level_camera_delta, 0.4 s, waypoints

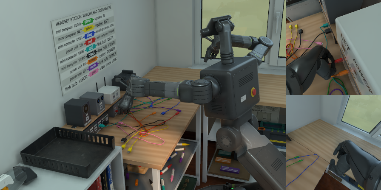R 361 639 2068, -40 91 8, 20 0 98, 6, tips 17 32 107, 18 62 108, 7 43 74, -10 40 66, -21 39 60. L -185 879 1870, -26 89 37, 34 -27 90, 0, tips 15 -40 107, 19 -54 110, 7 -45 64, -10 -43 57, -22 -41 52. Base. Camera 907, -2 38 92, 100 6 0

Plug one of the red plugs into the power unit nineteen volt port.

R499500500500500500501t500499500i500500500m500500500r500500500l500500500 L493496502502498504500t507471476i508529472m500500499r500500499l500500500 B500500500
